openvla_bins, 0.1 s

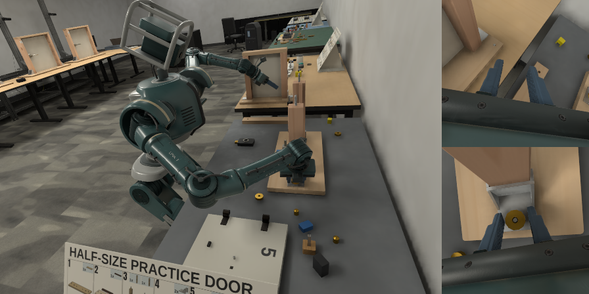R 270 117 950, 20 50 85, 98 -2 -22, 37. L 298 -341 1463, 84 42 34, 13 45 -88, 38. Base. Camera 1378, -14 -87 -48

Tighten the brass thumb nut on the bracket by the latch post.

127 128 128 122 88 106 86 128 128 128 128 128 128 87 128 128 128
